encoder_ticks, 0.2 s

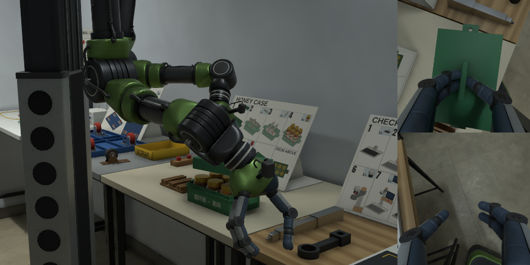R joints 48 -5 91 39 -53 80, 425 -552 152, 22 -47 -86, -90 -43 0, 53, tips 0 -36 146, 12 35 147, -12 34 147. L joints -12 -17 109 40 -91 62, 367 75 166, 29 -13 -95, -55 -83 -5, 5, tips 0 11 144, 12 -12 147, -12 -12 146. Torso joints 788. Base. Camera 350 -1375 507, -5 98 -19, 100 5 0
2596,1993,3085,2496,1445,2958,53,0,-36,146,12,35,147,-12,34,147,1907,1849,3287,2509,1017,2756,5,0,11,144,12,-12,147,-12,-12,146,788,0,0,2048

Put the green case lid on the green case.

2596,1993,3084,2495,1446,2958,53,0,-36,146,12,35,147,-12,35,147,1952,1834,3267,2492,929,2607,0,0,-17,128,12,14,134,-12,11,135,788,0,0,2048
